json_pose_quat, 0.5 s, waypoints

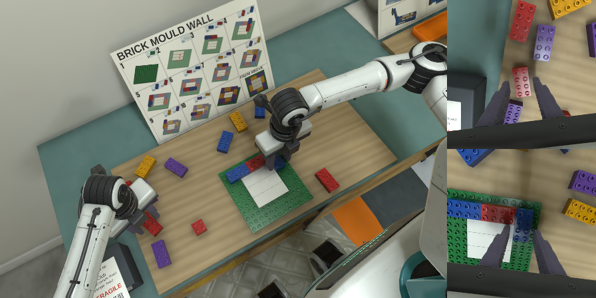R 419 -70 55, -3 1 -100, -9 -100 0, 45. L 480 311 60, 0 0 -100, 25 -97 0, 45. Base. Camera 206 196 834, 39 -19 -90, -56 -83 -6
{"right": {"position": [0.419, -0.070, 0.055], "rotation": [0.002, -0.999, 0.043, 0.017], "gripper": 0.045}, "left": {"position": [0.480, 0.311, 0.060], "rotation": [0.001, -0.992, -0.124, 0.000], "gripper": 0.045}, "base": [0.000, 0.000, 0.000]}

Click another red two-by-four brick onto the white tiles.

{"right": {"position": [0.349, -0.119, 0.085], "rotation": [0.001, -1.000, 0.027, 0.010]}}
